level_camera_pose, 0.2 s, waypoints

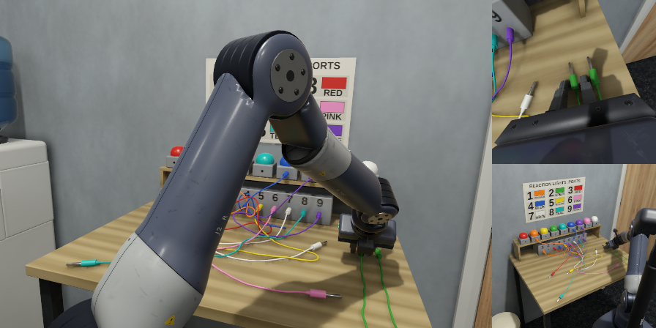R 284 338 709, 20 73 65, 96 0 -30, 26. Base. Camera 1175, 1 20 98, 100 -3 0
R571584427520573565596500470026 B500500500

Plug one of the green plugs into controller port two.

R571584427520573565596500470000
